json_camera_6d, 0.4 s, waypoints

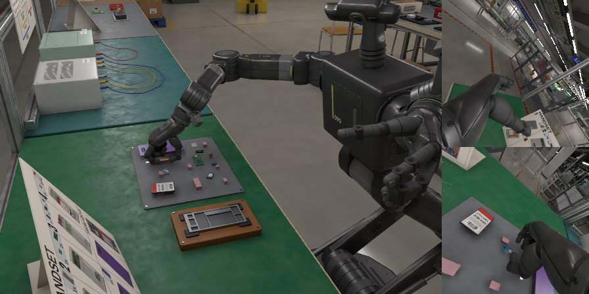R -168 50 1235, 0 88 48, -97 12 -22, 13, tips 17 27 107, 17 67 107, 6 43 75, -10 40 66, -21 39 60. L 200 13 565, -96 25 -14, -26 -56 79, 96, tips 15 12 123, 21 -106 124, 4 -106 125, -13 -107 122, -28 -104 102. Base. Camera 665, 0 -88 -48
{"right": {"position": [-0.168, 0.050, 1.235], "rotation": [0.255, 0.465, -0.847, -0.967, 0.125, -0.223], "gripper": 0.013, "thumb": [0.017, 0.027, 0.107], "index": [0.017, 0.067, 0.107], "middle": [0.006, 0.043, 0.075], "ring": [-0.010, 0.040, 0.066], "little": [-0.021, 0.039, 0.060]}, "left": {"position": [0.200, 0.013, 0.565], "rotation": [-0.117, -0.791, -0.600, -0.256, -0.560, 0.788], "gripper": 0.096, "thumb": [0.015, 0.012, 0.123], "index": [0.021, -0.106, 0.124], "middle": [0.004, -0.106, 0.125], "ring": [-0.013, -0.107, 0.122], "little": [-0.028, -0.104, 0.102]}, "base": [0.000, 0.000, 0.000]}

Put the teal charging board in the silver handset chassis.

{"right": {"position": [-0.168, 0.079, 1.250], "rotation": [0.256, 0.465, -0.847, -0.967, 0.125, -0.223], "gripper": 0.013, "thumb": [0.017, 0.027, 0.106], "index": [0.017, 0.067, 0.107], "middle": [0.006, 0.043, 0.075], "ring": [-0.010, 0.040, 0.066], "little": [-0.021, 0.039, 0.059]}, "left": {"position": [0.200, 0.013, 0.565], "rotation": [-0.117, -0.792, -0.600, -0.256, -0.559, 0.788], "gripper": 0.096, "thumb": [0.015, 0.012, 0.123], "index": [0.021, -0.106, 0.124], "middle": [0.004, -0.106, 0.125], "ring": [-0.013, -0.107, 0.122], "little": [-0.028, -0.104, 0.102]}, "base": [0.000, 0.000, 0.000]}
